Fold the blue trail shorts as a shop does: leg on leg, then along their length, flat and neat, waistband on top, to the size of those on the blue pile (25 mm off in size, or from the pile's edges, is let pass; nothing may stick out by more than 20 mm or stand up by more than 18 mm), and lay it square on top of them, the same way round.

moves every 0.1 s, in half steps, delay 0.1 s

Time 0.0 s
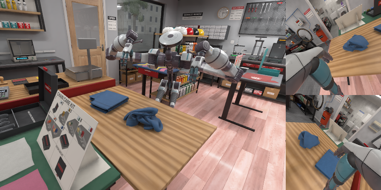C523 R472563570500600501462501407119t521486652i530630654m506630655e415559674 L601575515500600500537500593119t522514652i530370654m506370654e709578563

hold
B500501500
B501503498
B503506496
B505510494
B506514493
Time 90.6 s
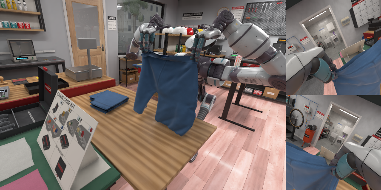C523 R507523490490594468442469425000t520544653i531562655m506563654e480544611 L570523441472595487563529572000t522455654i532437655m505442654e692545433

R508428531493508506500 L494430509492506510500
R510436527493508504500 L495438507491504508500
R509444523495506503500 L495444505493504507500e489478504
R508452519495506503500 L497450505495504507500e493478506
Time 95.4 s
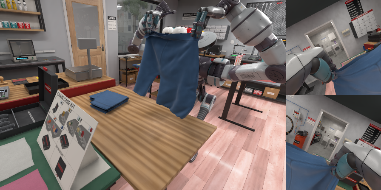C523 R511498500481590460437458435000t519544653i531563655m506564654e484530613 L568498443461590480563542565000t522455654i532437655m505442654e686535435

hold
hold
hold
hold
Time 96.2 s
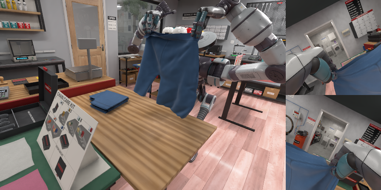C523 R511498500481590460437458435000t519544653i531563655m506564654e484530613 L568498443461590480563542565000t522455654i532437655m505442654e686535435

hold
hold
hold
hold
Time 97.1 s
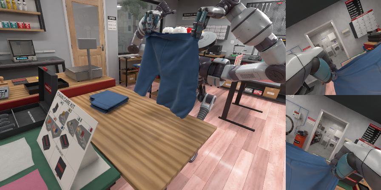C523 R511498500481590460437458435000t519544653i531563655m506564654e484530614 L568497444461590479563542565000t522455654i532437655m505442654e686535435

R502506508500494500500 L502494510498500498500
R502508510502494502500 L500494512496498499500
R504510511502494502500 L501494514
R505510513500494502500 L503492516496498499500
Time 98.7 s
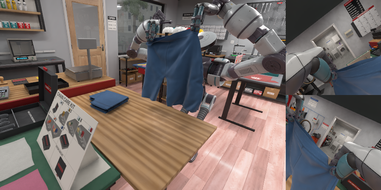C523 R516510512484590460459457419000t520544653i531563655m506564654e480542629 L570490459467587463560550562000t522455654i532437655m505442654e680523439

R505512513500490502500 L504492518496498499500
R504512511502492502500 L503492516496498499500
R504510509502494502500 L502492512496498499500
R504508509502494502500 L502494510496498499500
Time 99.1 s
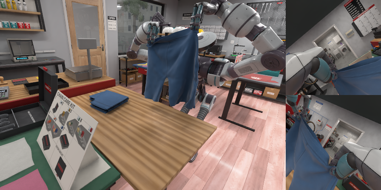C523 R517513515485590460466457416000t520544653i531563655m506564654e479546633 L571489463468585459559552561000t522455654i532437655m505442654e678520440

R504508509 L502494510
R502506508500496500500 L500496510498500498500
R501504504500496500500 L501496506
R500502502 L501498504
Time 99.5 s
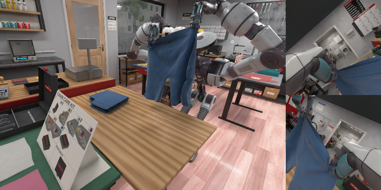C523 R517515517486590460469457415000t520544653i531563655m506564654e479547636 L571488465469585457559553561000t522455654i532437655m505442654e677518441

hold
hold
hold
hold
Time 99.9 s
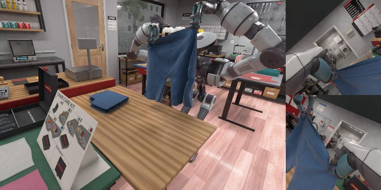C523 R517515517486591460470458415000t520544653i531563655m506564654e479548636 L571487465469585457560553561000t522455654i532437655m505442654e677518441

hold
hold
hold
hold
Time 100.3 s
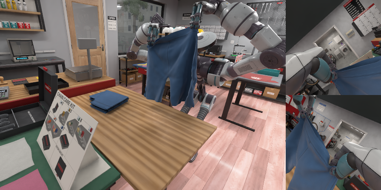C523 R517515517486591460470458415000t520544653i531563655m506564654e479548636 L571487465469585457560553561000t522455654i532437655m505442654e677518441

hold
hold
hold
hold
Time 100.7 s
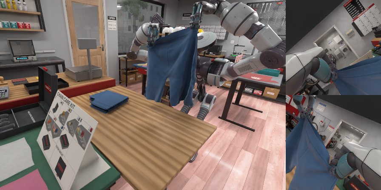C523 R517515517486591460470458415000t520544653i531563655m506564654e479548636 L571487465469585457560553561000t522455654i532437655m505442654e677518441

hold
hold
hold
hold
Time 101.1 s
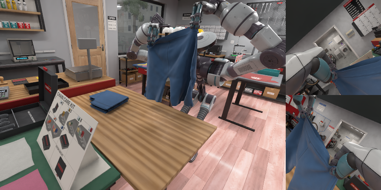C523 R517515517486591460470458415000t520544653i531563655m506564654e479548636 L571487465469585457560553561000t522455654i532437655m505442654e677518441

hold
hold
hold
hold
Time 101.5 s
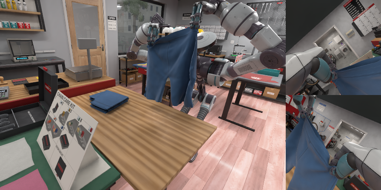C523 R517515517486591460470458415000t520544653i531563655m506564654e479548636 L571487465469585457560553561000t522455654i532437655m505442654e677518441

hold
hold
hold
hold
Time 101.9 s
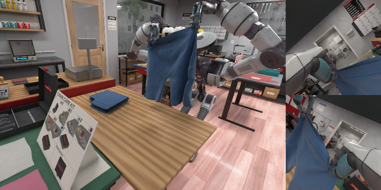C523 R517515517486591460470458415000t520544653i531563655m506564654e479548636 L571487465469585457560553561000t522455654i532437655m505442654e677518441

hold
hold
hold
hold
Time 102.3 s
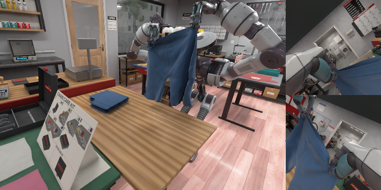C523 R517515517486591460470458415000t520544653i531563655m506564654e479548636 L571487465469585457560553561000t522455654i532437655m505442654e677518441

hold
hold
hold
R503502504 L505504503
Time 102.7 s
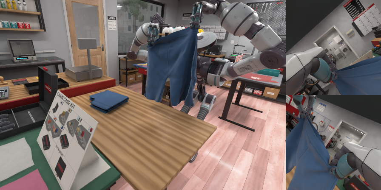C523 R517515517486591460470458415000t520544653i531563655m506564654e479548636 L571487465469585457560553561000t522455654i532437655m505442654e677518441

R506506507 L507508505
R509512513 L512516508
R511516516498500502500 L515522513
R514520520 L517528515
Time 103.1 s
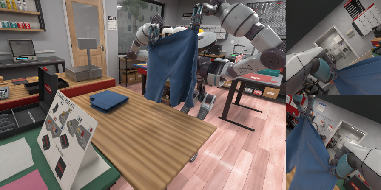C523 R518517519486591460470457415000t520544653i531563655m506564654e479548637 L572489466469585457560553561000t522455654i532437655m505442654e678519441

R515522522498500500500e503508534 L520534516
R515526522498500500500 L520542516
R515528522498500500500 L519548514
R511532516496498501500 L517556511e524520495
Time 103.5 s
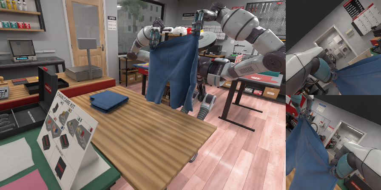C523 R521521523485590458470456416000t520544653i531563655m506564654e480550644 L576497469469584456559553560000t522455654i532437655m505442654e681522440

R507532513496500501500 L513560505
R503532504500502500500 L508566498502500498500
R497528495502504500500 L502570487503500495500
R490526480504506499500 L495576475505500495500
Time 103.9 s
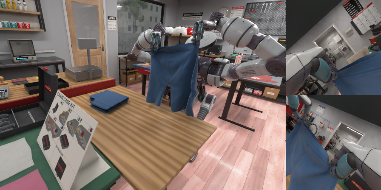C523 R523528525484588456470453417000t520544653i531563655m506564654e480554649 L579510471469585456560553560000t522455654i532437655m505442654e686528438

R485520468506508499500 L490578463505500495500e524546489
R482520461506508499500 L485574458505500495500e525542491
R477524460505508497500 L483566457505500495500
R474528461505508497500 L475558458509500494500
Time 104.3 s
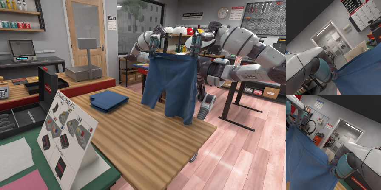C523 R520534519483590460465457417000t520544653i531563655m506564654e479555643 L577527464473587459561549562000t522455654i532437655m505442654e690538435

R469534459509508496500 L469552457511502496500
R462536455511508496500 L463548450511502496500
R461536449511508494500e496502460 L460546445513502495500e497526495
R456534446511508494500 L456544444513502493500
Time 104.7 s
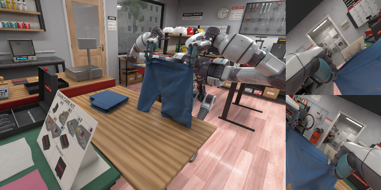C523 R514541511484593467459464417000t520544653i531563655m506564654e478557635 L571539455476591466564541565000t522455654i532437655m505442654e691546433

R454534446511508496500 L454542444511502496500
R452536446511508496500 L450544443511502496500
R454538446511508494500 L449544441511502496500e480522494
R454540446509508494500 L451544443511502496500
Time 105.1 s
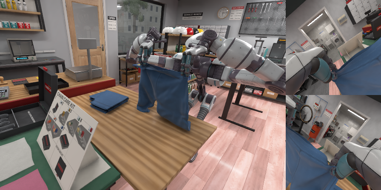C523 R504549499487596477452473416000t520544653i531563655m506563654e477558625 L561549443480595476566532568000t522455654i532437655m505442654e687551431

R455542450509508496500 L454544446509502496500
R455542452507506496500 L455544450507500494500
R456546454507506496500e501510467 L455544450507500494500
R456548454505506495500e502512469 L453546452505500495500
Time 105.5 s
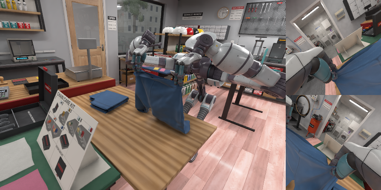C523 R495558488490598485447482417000t520544653i531563655m506563654e477561616 L551559431484597483568523570000t522455654i532437655m505442654e681556430

R455548452505506495500e502514469 L455548450505500495500
R457550452505504497500 L455550450505500495500
R457550452507504496500 L455550450505500497500
R458550454505506495500 L455552452505500495500e465514499
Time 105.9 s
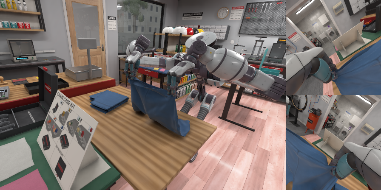C523 R485569478494599490443489419000t520544653i531563655m506563654e477563608 L542569420489599488569516571000t522455654i532437655m505442654e674559430

R456550454505506497500 L455550452505500495500
R456552456505504497500 L456550456505500495500
R456552456505504495500 L456554454505500495500
R458554455505506497500 L456554454505500495500
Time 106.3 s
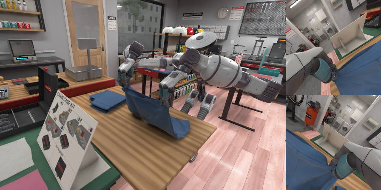C523 R476581469497600496439495421000t520544653i531562655m506563654e478567600 L532581410493600493569509571000t522455654i532437655m505442654e665563429

R458554455505506497500 L456554456503500495500e458514505
R461554459504506499500 L459554457504500497500e458512505
R461554461500504500500 L457552458504500497500
R461558461498504500500 L459556457504500497500
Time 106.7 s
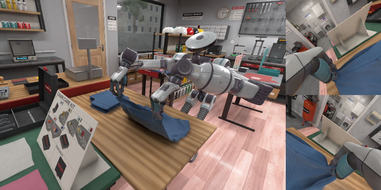C523 R467592459500600501436501423000t519544653i531562655m506563654e481570591 L523593401497600498570504571000t522455654i532437655m505442654e655567430

R461556461498506500500 L457556458502500498500
R461558461498506502500 L459558459502500498500
R463558461498504502500 L459558459504500497500
R464558463498504502500 L461558459503500495500e448514517
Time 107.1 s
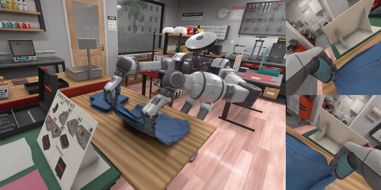C523 R459605451501600501433501426000t519544653i531562655m506563654e483575583 L514605392500600501570499571000t522455654i532437655m505442654e644572432

R464558464498504500500 L461558461502500498500
R466558466498504500500 L464556464502500498500
R469554468498504502500 L467554468502500498500
R474548471 L472548473502500498500
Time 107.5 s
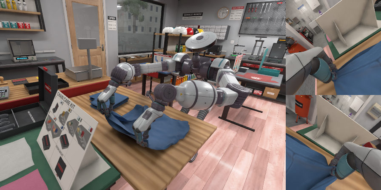C523 R451618443501600501431501428000t519544653i531562655m506563654e486580575 L506618383504600504570494571000t522455654i532437655m505442654e631576436

R477542476 L477542476
R481538479 L480536480500500500500
R482532483 L482532483500500498500
R487526486 L485528487
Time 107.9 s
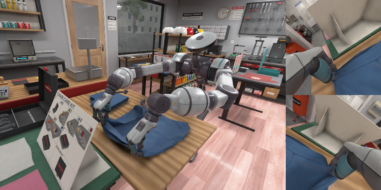C523 R446628438500600501430500428000t519544653i531562655m506563654e490583569 L501628378505600506570492571000t522455654i532437655m505442654e621579441

R488522490 L487522488
R492516491 L492514491
R497510495 L496508493
L497504496
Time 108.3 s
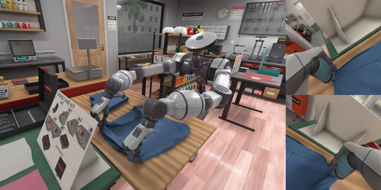C523 R444633435500600500430500428000t519544653i531562655m506563654e492585566 L498633376506600506570491571000t522455654i532437655m505442654e615581444

R498502500 L498502500
R498500500 L500500500500500500500
hold
L500500500
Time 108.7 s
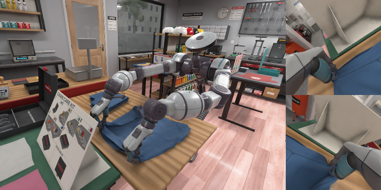C523 R443634435499600500430500428000t519544653i531562655m506563654e492585566 L498634375506600506570492571000t522455654i532437655m505442654e615581444

hold
hold
R498504500
R496508501
R496512501
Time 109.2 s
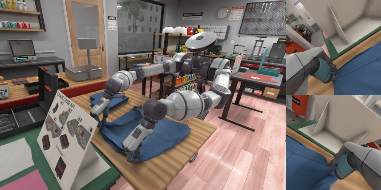C523 R443634435499600500430500428000t519544653i531562655m506563654e492585566 L498634375506600506570492571000t522455654i532437655m505442654e615581444

R496514501
R496512501
R496508501
R498504500
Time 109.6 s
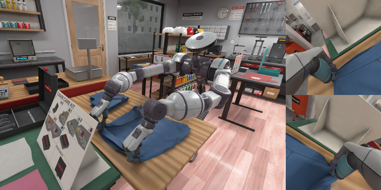C523 R442637435500600500430500428000t519544653i531562655m506563654e492587565 L498634375506600506570492571000t522455654i532437655m505442654e615581444

hold
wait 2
Rt505524491i498486494m500497498
Rt503502498i498508500m499514501
Rt502480500i499525501m499524501
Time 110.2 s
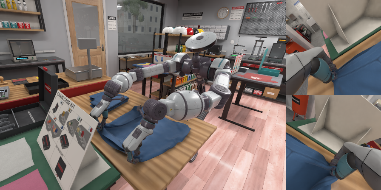C523 R442637435499600500430500428000t519544653i532562655m506564654e492587565 L498634375506600506570492571000t522455654i532437655m505442654e615581444

Rt502473501i499530500m500528501
Rt501475501i499525499
Rt500489500m500510500
Rt500495499
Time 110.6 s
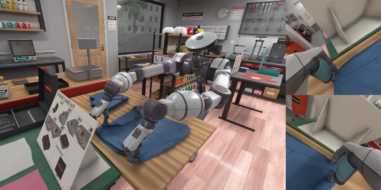C523 R442637435499600500430500428050t522522654i530592655m506592655e492587565 L498634375506600506570492571000t522455654i532437655m505442654e615581444

Ri500501500
hold
hold
Rt499499500
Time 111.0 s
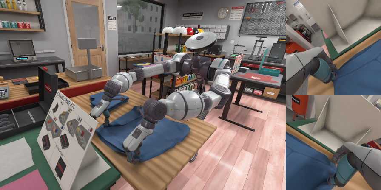C523 R442637435499600500430500428058t521518653i530596655m506596655e492587565 L498634375506600506570492571000t522455654i532437655m505442654e615581444

Rt499500501
hold
Rt500501501
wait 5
Rt500500499
R500494500
R500486500
R498474500
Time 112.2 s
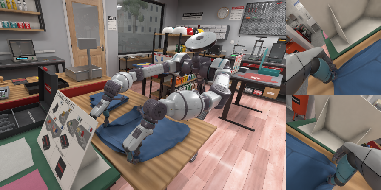C523 R442636435499600500430500428056t521520653i530596655m506596655e492587565 L498634375506600506570492571000t522455654i532437655m505442654e615581444

R500464502
R500454502
R503446504
R506442507
